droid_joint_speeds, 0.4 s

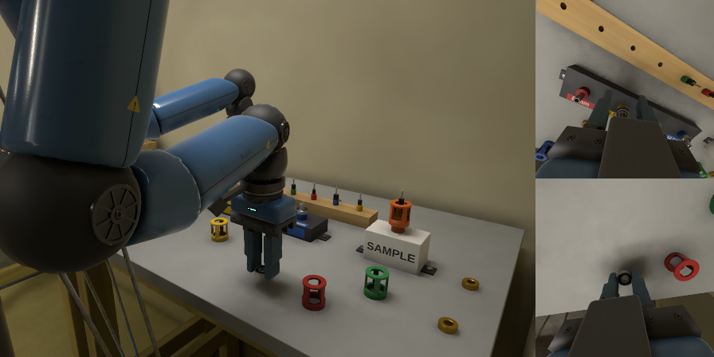R joints -13 -29 126 0 -97 13, 253 -176 884, 1 0 -100, 0 -100 0, 26. L joints -18 13 93 -1 -103 36, 502 83 926, 6 0 -100, 31 -95 2, 46. Torso joints 777. Base. Camera -171 -516 1203, 75 59 -30, 61 -79 0

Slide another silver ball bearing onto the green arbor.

[-0.31, 0.63, -0.26, 0.01, -0.38, 0.32, 1.00, 0.28, 0.31, -0.51, -0.04, 0.51, -0.59, 0.51, 0.000, 0.000, 0.000, 0.000]
